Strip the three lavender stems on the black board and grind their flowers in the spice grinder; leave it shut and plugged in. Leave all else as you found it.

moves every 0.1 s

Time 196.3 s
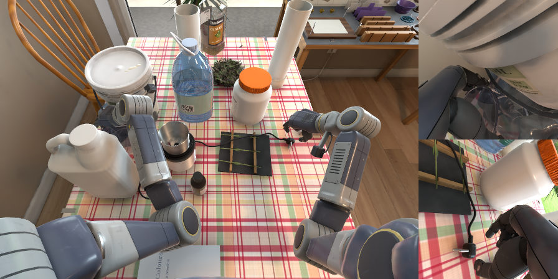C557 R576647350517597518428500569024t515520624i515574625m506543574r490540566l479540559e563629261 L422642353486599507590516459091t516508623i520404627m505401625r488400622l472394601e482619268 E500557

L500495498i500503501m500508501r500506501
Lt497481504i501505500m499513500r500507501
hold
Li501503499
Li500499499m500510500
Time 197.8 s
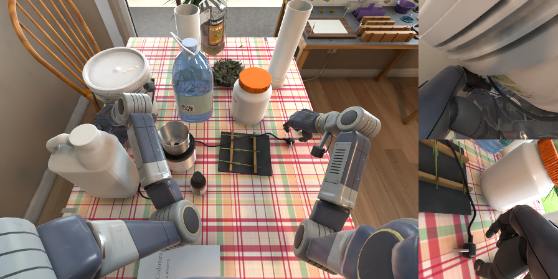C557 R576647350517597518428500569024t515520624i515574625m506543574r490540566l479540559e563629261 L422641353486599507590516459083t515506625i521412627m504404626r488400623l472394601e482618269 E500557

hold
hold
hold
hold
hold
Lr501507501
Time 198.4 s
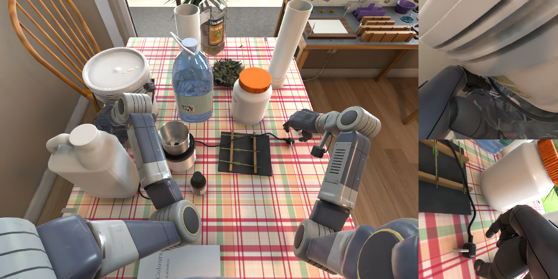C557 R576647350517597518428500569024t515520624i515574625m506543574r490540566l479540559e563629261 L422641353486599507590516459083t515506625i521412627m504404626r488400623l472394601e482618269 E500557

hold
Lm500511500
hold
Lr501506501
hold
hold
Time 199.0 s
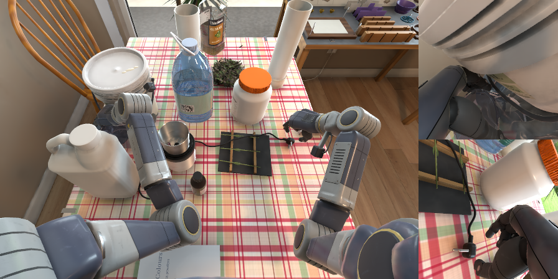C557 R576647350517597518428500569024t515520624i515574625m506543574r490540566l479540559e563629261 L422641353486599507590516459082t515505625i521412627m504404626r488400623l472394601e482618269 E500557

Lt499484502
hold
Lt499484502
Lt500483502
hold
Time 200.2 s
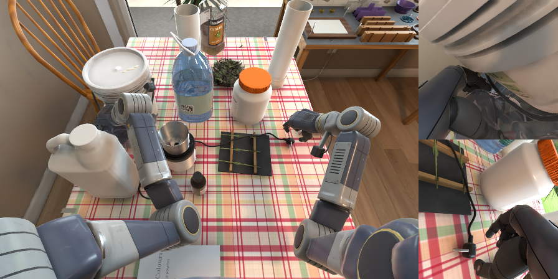C557 R576647350517597518428500569024t515520624i515574625m506543574r490540566l479540559e563629261 L422641353486599507590516459082t516505625i521413627m504404626r488400623l472394601e482618269 E500557

hold
hold
hold
hold
hold
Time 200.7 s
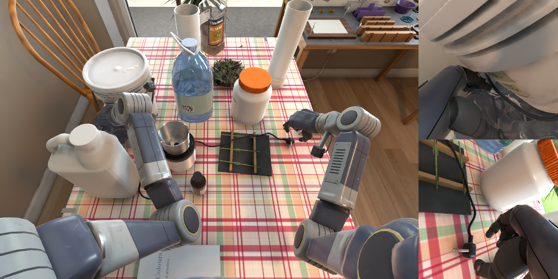C557 R576647350517597518428500569024t515520624i515574625m506543574r490540566l479540559e563629261 L422641353486599507590515459081t516504625i521412627m504404626r488400623l472394601e482618269 E500557

hold
hold
hold
hold
hold
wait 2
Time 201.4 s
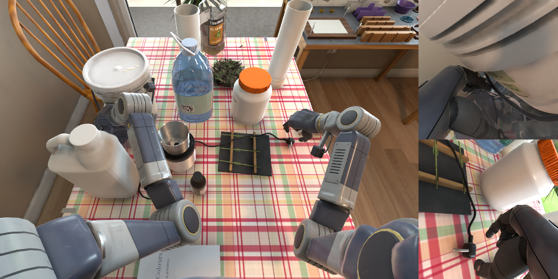C557 R576647350517597518428500569024t515520624i515574625m506543574r490540566l479540559e563629261 L422641353486599507590516459081t516504625i520412627m504404626r488400623l472394601e482618269 E500557

hold
hold
hold
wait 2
L499497499
L499495499t498475502i500508500m500514499
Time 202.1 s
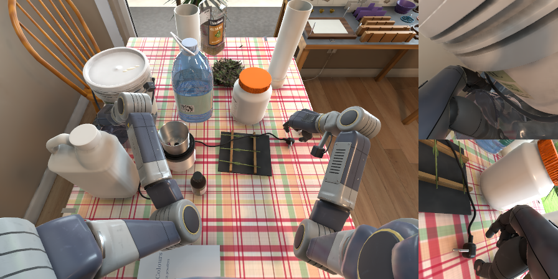C557 R576647350517597518428500569024t515520624i515574625m506543574r490540566l479540559e563629261 L422641353486599506590515459081t516504625i521412627m504404626r488400623l472394601e482618269 E500557

L499491499t498473502i500509500r500506501
L500487499t498473502m501515499
L500486499t497474501r501507501
L499488498t497479498i500505499r501508501
L499490498t498477493i500509497m499513499r500508500
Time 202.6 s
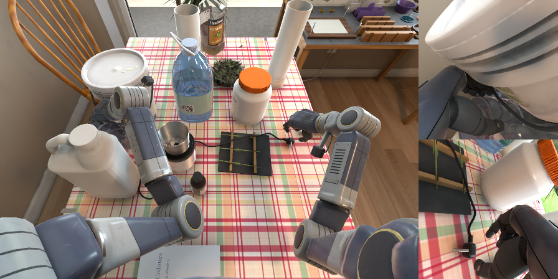C557 R576647350517597518428500569024t515520624i515574625m506543574r490540566l479540559e563629261 L422635353486599507590516459043t516477627i521424626m505416626r489407624l472394601e483617271 E500557

L499493498t499480492i500509497m499512499r500507500
Lt502475489i500522495m499527496r499496498
L499499499t500489496i500514498m499522497r499497498
L500500499t500494498i500510498
Lt500497499i500504499m500509498r500502500
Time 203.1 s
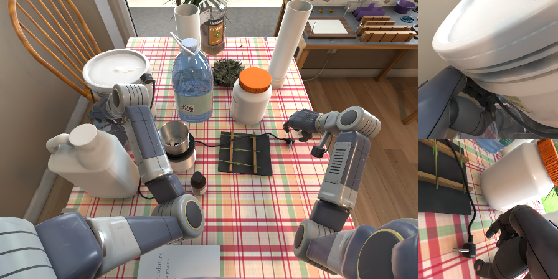C557 R576647350517597518428500569024t515520624i515574625m506543574r490540566l479540559e563629261 L422633354485599508589517459000t517455618i520443622m504437624r488408622l472394601e483616272 E500557

Lt501494497i500505498m500508498r500504500
Lr500504500
Lm500506498r500504500
Lr500504500
Lt500498499i500503498m500504498r500504500
Lt499506502i500499500m500502499
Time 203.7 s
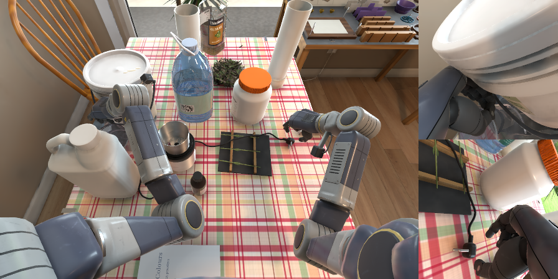C557 R576647350517597518428500569024t515520624i515574625m506543574r490540566l479540559e563629261 L422633354485599508590517459000t517453617i521443622m505440623r488415622l472394601e483616272 E500557

Lt499513505i500495502m499499500l500499500
Lt499520506i500491503m499497501
Lt500508503i500496501m499501500r500502500
Lt501489496i500506498m500506498r500503499l500502501
Lt502477491i500512496m500509497r500505499l500503502
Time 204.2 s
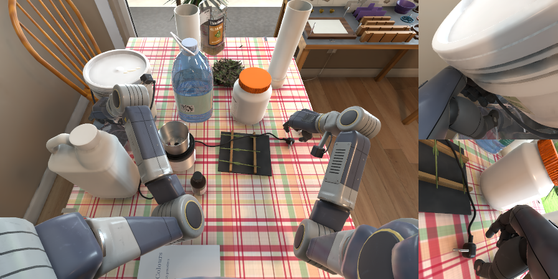C557 R576647350517597518428500569024t515520624i515574625m506543574r490540566l479540559e563629261 L422633354485599508590517459006t517460620i521442623m504437624r488418621l472395601e483616272 E500557

Li500509497r500505500l500502501
Lt501492497r500504500
Lt500496498r500504500l500502501
Lr500504500l500503502
Lr500504500l500503502
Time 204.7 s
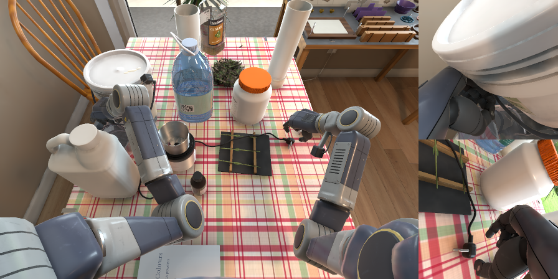C557 R576647350517597518428500569024t515520624i515574625m506543574r490540566l479540559e563629261 L422633354485599508590517459000t517453617i521444622m504441623r488425621l472401605e483616272 E500557

Lr500504500
Lt500502501i500501500m500501500
Lt500509504i500497501m500499500l500501501
Lt499517505i500492502m500497501
Lt499516505i500492502
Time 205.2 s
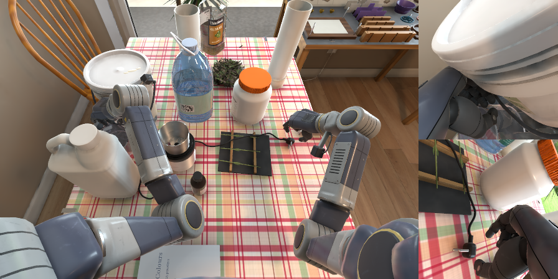C557 R576647350517597518428500569024t515520624i515574625m506543574r490540566l479540559e563629261 L422634353485599508590516459012t516465622i521438624m504437625r488429621l473404606e483617272 E500557

Lt500498499i500501500m500503499r500502500l500499500
Lt501487496i500507498m500506498
Lt500488496i500506498r500502500
Lt501492497i500504498m500505498r500503500l500502501
Lt500494497i500503499m500505498l500502501
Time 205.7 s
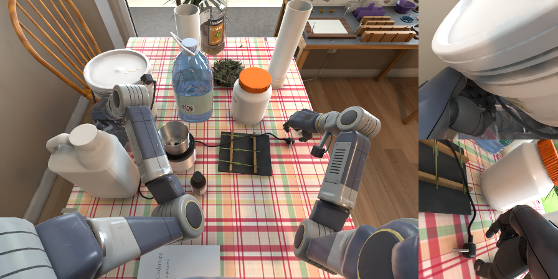C557 R576647350517597518428500569024t515520624i515574625m506543574r490540566l479540559e563629261 L422634354485599508590516459000t517455618i521443622m505439624r488432621l473405607e483616272 E500557

Lt501492496i500504498m500505497r500503499
Lm500505498r500503499l500502501
Lt501495498
Ll500502501
Lt500502501i500501500m500501500r500500501
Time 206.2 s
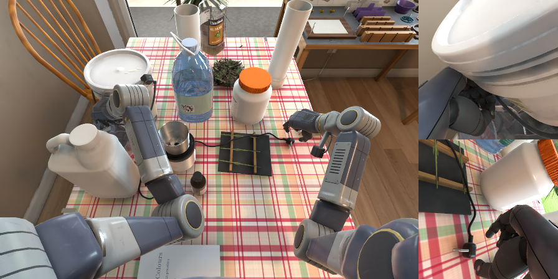C557 R576647350517597518428500569024t515520624i515574625m506543574r490540566l479540559e563629261 L422634353485599507590516459000t517453617i521443622m505442623r488435620l473408608e483616272 E500557

Lt499509504i500497502m500498501r500499501
Lt499517505i500493502m499496501
Lt499516505i500492502m499497501
Lt500498499i500501499m500502499r500501500l500501500
Lt502480492i499510497m500507497r500503499l500502501
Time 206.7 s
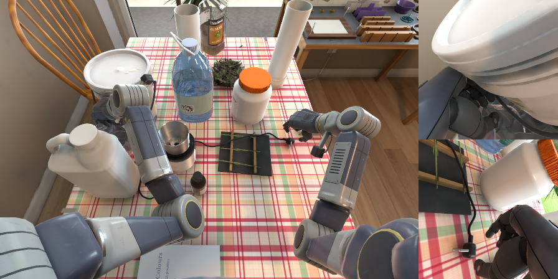C557 R576647350517597518428500569024t515520624i515574625m506543574r490540566l479540559e563629261 L422634353485599507590516459011t516464621i521439623m504438624r488435621l473409609e483616272 E500557

Lt502478491i499511496m500508497l500503501
Lt501488495i500507498l500503501
Lt500498499i500503499m500503499r500501500
Lt500507503i500499501m500500501r500499501l499500500
Lt499514505i500495502m500497501l500499500
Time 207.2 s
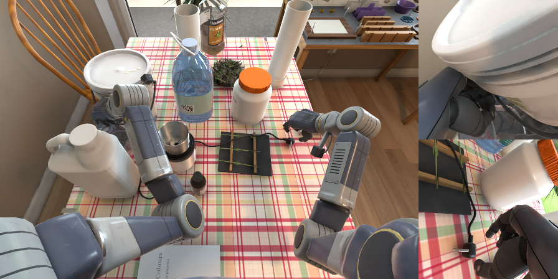C557 R576647350517597518428500569024t515520624i515574625m506543574r490540566l479540559e563629261 L422634354485599507590516459000t516456619i520442623m504441624r488437621l472412610e483616272 E500557

Lt499521506i500490503m500495502r499498501
Lt500506502i500497501m500500499r499500500
Lt502486495i500507497m500506498r500502500
Lt502476491i500513496m500508497r500503499
Lt501486494i500507497m500506498
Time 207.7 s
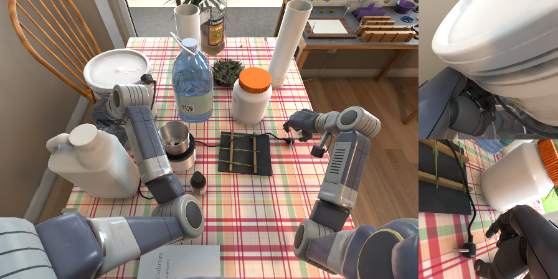C557 R576647350517597518428500569024t515520624i515574625m506543574r490540566l479540559e563629261 L422634354485599507590516459000t517454618i521444622m505441623r488439621l472411609e483616272 E500557

Lt501493497i500504499r500503499
Li500504498m500503499r500502500
hold
Lr500501500
Lr500501500
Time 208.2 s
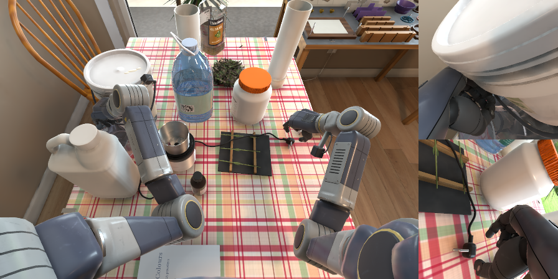C557 R576647350517597518428500569024t515520624i515574625m506543574r490540566l479540559e563629261 L422634353485599507590516459000t517453617i521443622m505443623r488441620l472411609e483616272 E500557

Lt500495499i499508499m500506500
Lt500502502i500504501m500504501r500499501l500499500
Lt499510504i500499501m500501501
Lt499516504i501495501m499498501r500498501l500498499
Lt499510503i500496501m499499501r500499500
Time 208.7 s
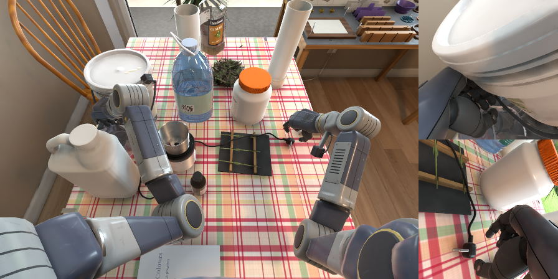C557 R576647350517597518428500569024t515520624i515574625m506543574r490540566l479540559e563629261 L422633354485599507590516459008t516465622i521441624m504442625r488440621l472412610e483616272 E500557

Lt501493498i500504499m500504499r500501500l500499500
Lt503476490i499513495m500509496r500503499
Lt503476489i499513495r500503499l500499500
Lt501487494i500507497
Lt501498499i500503499m500501500l500499500
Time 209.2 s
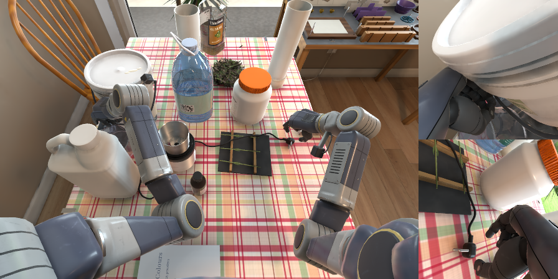C557 R576647350517597518428500569024t515520624i515574625m506543574r490540566l479540559e563629261 L422633354485599508590517459000t516453618i521445623m504447623r488443620l472412609e483616272 E500557

Lt500507502i500499500m500499501r500498501
Lt499515504i500495502m500497502r500497501
Lt499515504i500494502m500497502r500498501
Lt500502501i500499500m500501500
Lt502483494i500509496m500506497r500501500l501501500
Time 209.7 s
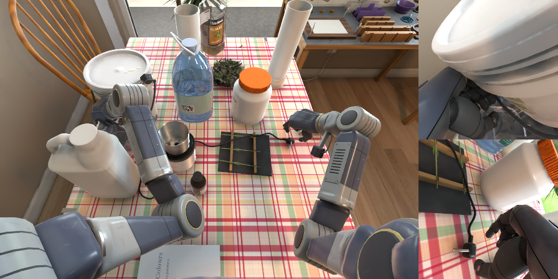C557 R576647350517597518428500569024t515520624i515574625m506543574r490540566l479540559e563629261 L422633354485599508590516459008t515465622i521442624m504443625r488441621l472410609e483616272 E500557

Lt503473489i499514494m501509496r500503499
Lt503480491r500503499l500502500
Lt501494497i500505499m500503499
Lt501503501i501501500m499500500r500500501
Lt500511503i501497501m499497501r500498501
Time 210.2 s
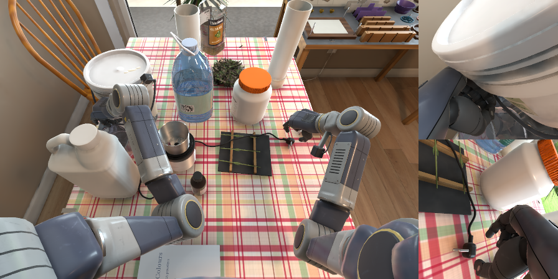C557 R576647350517597518428500569024t515520624i515574625m506543574r490540566l479540559e563629261 L422633354485599508590516459000t516454618i521445623m504447623r488443620l472413609e483616272 E500557

Lt499517505i500493502m500496502
Lt499511503i500495501m500498501r500499500
Lt501492497i500504498m500504498r500501500l500501500
Lt503476490i499513495m500508496r500503499l500502500
Lt503476490i499513495m501508496
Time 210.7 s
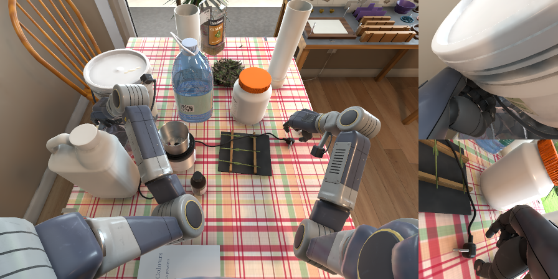C557 R576647350517597518428500569024t515520624i515574625m506543574r490540566l479540559e563629261 L422633354486599508590516459000t516454618i520445622m504446623r488444620l472415609e483616272 E500557

Lt502487495i500508497m501505498r500502499l500502500
Lt501499500i500503499m500501500
Lt500508503i500499501m499499501r500499501
Lt499515505i500495502m499497502r500497501
Lt499515504i500494502m500497501r500498501
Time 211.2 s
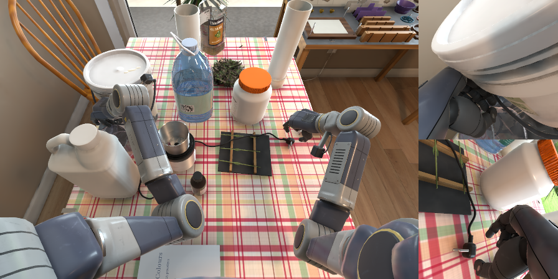C557 R576647350517597518428500569024t515520624i515574625m506543574r490540566l479540559e563629261 L422633354485599508590516459006t515463622i521442624m504443625r488443621l472416609e483616272 E500557

Lt500502500i500499500m500501500r500500501l500501500
Lt502484493i500509496m500506497r500502499
Lt503474489i500514494m500509496r500504499l500502500
Lt503480492i499511496
Lt501494498i499505499m500503499r500501500
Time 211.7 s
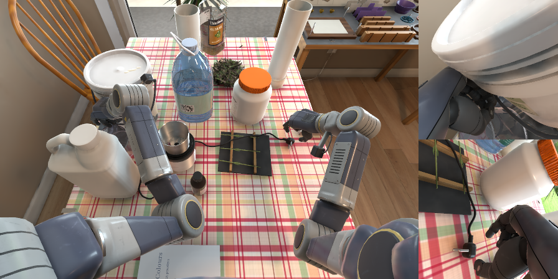C557 R576647350517597518428500569024t515520624i515574625m506543574r490540566l479540559e563629261 L422633354485599508590516459000t516452617i521445623m504447623r488446620l472418609e483616272 E500557

Lt501504502i500501500m500500501l500501500
Lt500512504i500497501m500498502r500498501
Lt499517505i500493502m500496502r500498501
Lt499511503i500495501m500498501
Lt501489497i500508498m500507498r500501500l501501500
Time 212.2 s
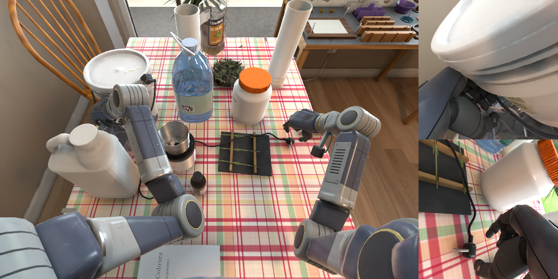C557 R576647350517597518428500569024t515520624i515574625m506543574r490540566l479540559e563629261 L422634353486599507590516459012t515467623i521439625m504442625r488445621l472419609e483616272 E500557

Lt503473489i499517494m501511496r500503499l501502500
Lt503473488i499516494m501511495
Lt502485493i500509496m500507497r500502499
Lt502495498i500505498m500503499l500501500
Lt501504501i500501500m500501500r500499501
Lt500512503i500496501m500498501r500498501l499500500
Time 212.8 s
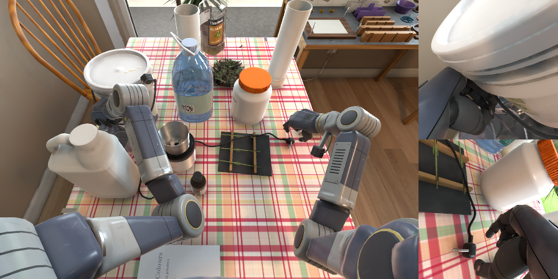C557 R576647350517597518428500569024t515520624i515574625m506543574r490540566l479540559e563629261 L422633354485599507590516459000t515455619i521446624m505448624r488447620l473421609e483616272 E500557

Lt499513504i500495502
Lt500507502i500497501
Lt501489496i500506498m500505498r500501500l501501500
Lt503475489i499514494m500508496r500503499l501502500
Lt503476489i499513494m500509496
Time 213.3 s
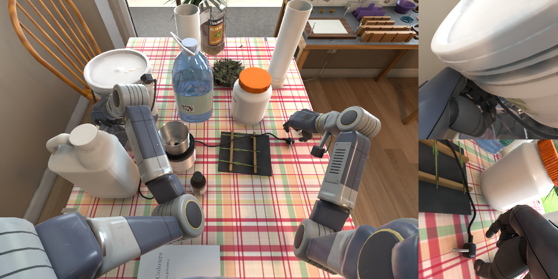C557 R576647350517597518428500569024t515520624i515574625m506543574r490540566l479540559e563629261 L422633354485599508590516459000t516455619i521447623m504448624r488447621l473422609e483616272 E500557

Lt502486493i499509496m500506497r500502499
Lt502496498i500505498m500503499l500501500
Lt501504502i500501500m500501500r500499501
Lt500512504i500496501m500498501r500498501l499500500
Lt499513504i500495502m500498501r500498501l500499500
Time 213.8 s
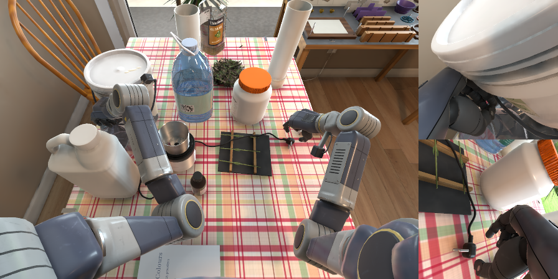C557 R576647350517597518428500569024t515520624i515574625m506543574r490540566l479540559e563629261 L422633354485599508590516459000t515458620i521445624m504448624r488448621l472424609e483616272 E500557

Lt500507502i500497501l501500500
Lt501491497i500506498m500504499r500501500l500501500
L499499497499499500500t501496500i500499500m500496501r499493502l500496500
L499496493500498500500t498527504i501471502m499469502r498467503l500483497
L499493489501495501500t498556500i502446498m500446498r499442496l500471491
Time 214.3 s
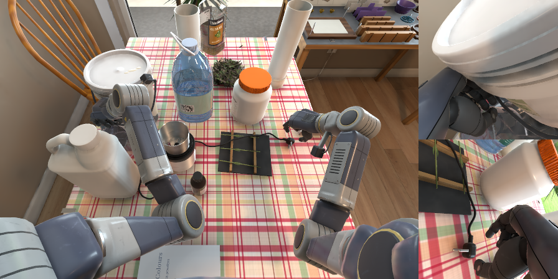C557 R576648350517597518428500569024t515520624i515574625m506543574r490540566l479540559e563629261 L422633352485599507590516460016t515466623i522436626m504436627r487435624l472417609e484616271 E500557

R499499499 L497492486502491502500t499555494i499450493m500450493r498448491l498472488
L496493487503488503500t498538489i498470491r500469491l500484492
L496496488503485503500t500518492i499485493m500484493r502487494l500490493
L497498489503485503500t501507496l501494495
L497499490503485504500t502501499i500497498m500496498
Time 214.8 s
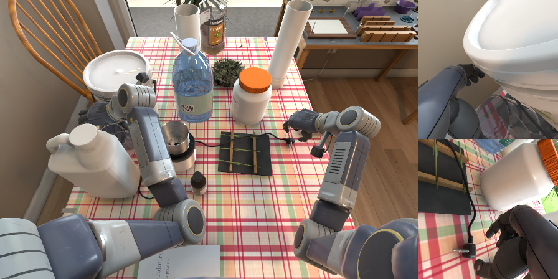C557 R575647350517597518428500569024t515520624i515574625m506543574r490540566l479540559e563629261 L420630346478597508596523483096t514525615i521382617m504382618r487381614l472388596e484617269 E500557

L497499492502488503500
L498499494502492502500t500501500i500499499m500499499r500499499l499496497
L498499497501496501500e504497502
L499500498
hold
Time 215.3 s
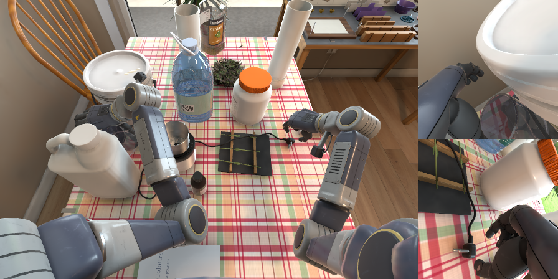C557 R575647350517597518428500569024t515520624i515574625m506543574r490540566l479540559e563629261 L419630343474596508596527497096t515526615i521381616m504380617r488380613l472383593e485616270 E500557

hold
hold
hold
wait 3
L499501499500501499500t500499500i500501501m500501501r500501501l500501501
L499503499499503498500
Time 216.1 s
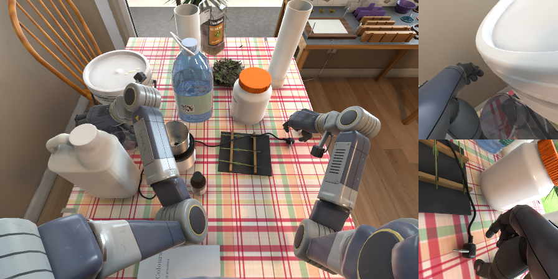C557 R575647350517597518428500569024t515520624i515574625m506543574r490540566l479540559e563629261 L419630343474596508596526496096t515526615i521381616m504380617r488380613l472383593e485616269 E500557

L498507499497507497500
L497510499497509496500t500498502i500503502m500503502r500502502l500502502
L497514499497508496500t500497502i500502501m500501500
L498517499498507497500t501486505i500508503m500504501
L499518498t500498501i500501500m501500500
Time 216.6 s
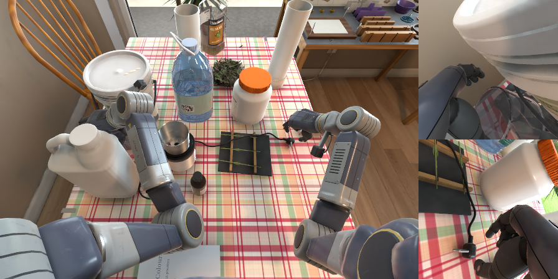C557 R575647350517597518428500569024t515520624i515574625m506543574r490540566l479540559e563629261 L419637343481598505596519481096t515520618i521385618m504383618r488382616l472386595e483619267 E500557

L500517499500501500500t500493502i500504502m500503501
L500513499t500486504i500508503m500505502
L499507499t500504499i500497499m500499500
L499503499t500511497m500497500
Lt500514495
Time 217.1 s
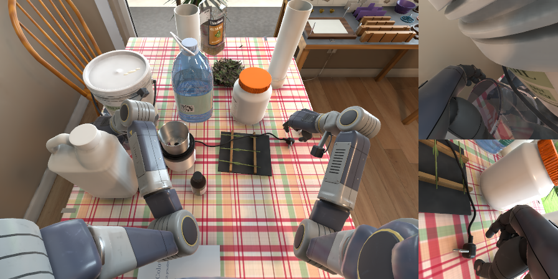C557 R575647350517597518428500569024t515520624i515574625m506543574r490540566l479540559e563629261 L419643343481598505596519481096t515518620i521386619m504384619r488382616l472386595e481621264 E500557

Lt500505497
Lt500495503i500504503m500504503r500506503l500504503
Lt500495502m500506503l500505504
Li500506503m500506503r500506503l500505503
Lt500494503i500507504m500506503r500505503l500504503
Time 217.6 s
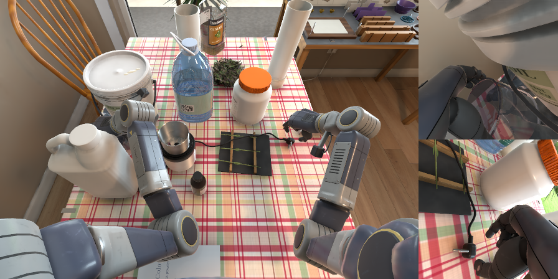C557 R575647350517597518428500569024t515520624i515574625m506543574r490540566l479540559e563629261 L419643343481598505596519481096t515518620i521388621m504389622r488388619l472391599e481621264 E500557

Lt500499500m500505503r500504503l500504503
Lt500498501m500505502r500504502l500504503
Lt500494502i500501500m500505501r500506501l501505503
Lt500496502m500505500r500506500l501504502
Lt500498501m500505500r500505500
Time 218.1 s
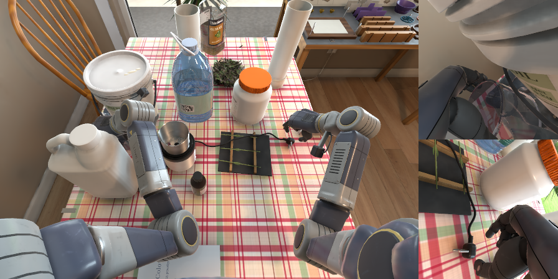C557 R575647350517597518428500569024t515520624i515574625m506543574r490540566l479540559e563629261 L419643343481598506596520481096t515514622i521391623m504396625r488397622l472398603e481621264 E500557

Lt500494501i500507502m500501500r500503500l500502501
Lt500477504i499514504m500505501
Lt501461504i499521505m500509501
Lt501457503i499522505m500511501r500506501
L500501499499500499500t501456503i499522505m500511501l500501501
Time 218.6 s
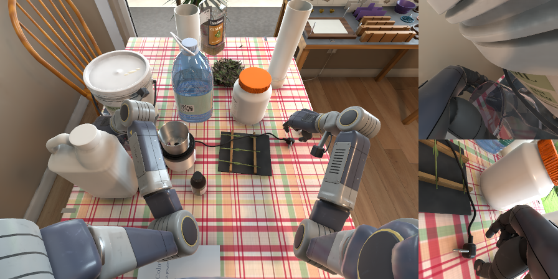C557 R575647350517597518428500569024t515520624i515574625m506543574r490540566l479540559e563629261 L419643343481598506596520481096t515513622i521395624m504398626r488399622l472400604e481621264 E500557

Lt501457503
Li499521504
Lm500512500
hold
hold
hold
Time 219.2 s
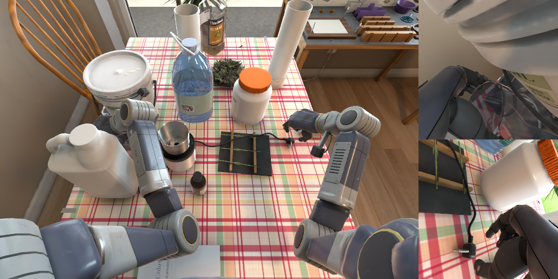C557 R575647350517597518428500569024t515520624i515574625m506543574r490540566l479540559e563629261 L419643343482598505596519480096t515512623i521395624m504397626r487399622l472401605e481620265 E500557

hold
hold
hold
Lt499457502r501506501
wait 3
L499498498500500500500
L499495499
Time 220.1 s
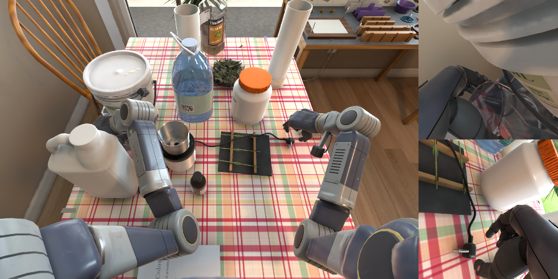C557 R575647350517597518428500569024t515520624i515574625m506543574r490540566l479540559e563629261 L419642343482598505596519480096t515512623i521395624m504397626r487399622l472401605e481620264 E500557

L499491500
L499488500
L500487500
L500487500
L500489500
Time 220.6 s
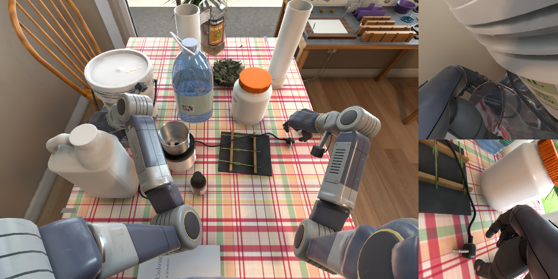C557 R576647350517597518428500569024t515520624i515574625m506543574r490540566l479540559e563629261 L419637344482598505596519480096t515512623i521395624m504397626r487399622l472401605e483619267 E500557

L500491500
hold
hold
hold
hold
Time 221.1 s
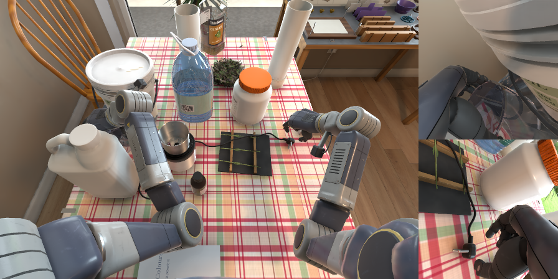C557 R576647350517597518428500569024t515520624i515574625m506543574r490540566l479540559e563629261 L419635344482598505596519480096t514512623i521395624m503397626r487399622l472401605e483618268 E500557

hold
Lt499458502i498520504m501513500r502507501
hold
hold
hold
hold
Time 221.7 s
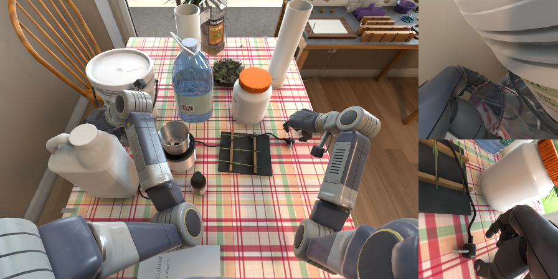C557 R576647350517597518428500569024t515520624i515574625m506543574r490540566l479540559e563629261 L419635344482598505596519480096t514512623i521395624m504397626r488399622l472401605e483618268 E500557

hold
hold
hold
hold
hold
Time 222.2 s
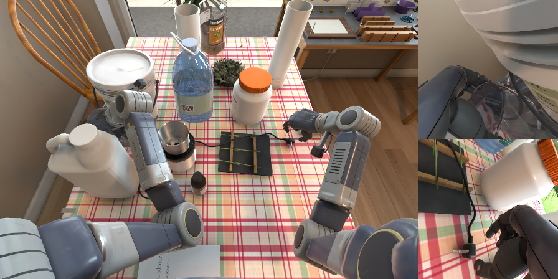C557 R576647350517597518428500569024t515520624i515574625m506543574r490540566l479540559e563629261 L419635344481598505596519481096t514512623i521395624m504397626r488399622l472401605e483618268 E500557

hold
hold
hold
hold
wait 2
Lt501458502r501507501
